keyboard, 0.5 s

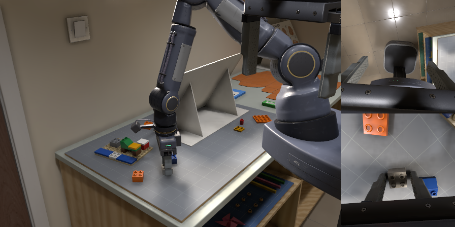R -27 550 861, 0 100 0, -16 0 99, 45. L 144 123 403, 0 100 0, -56 0 83, 110. Base. Camera 577, -1 39 92, 100 3 0

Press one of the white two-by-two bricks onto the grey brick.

R> x45
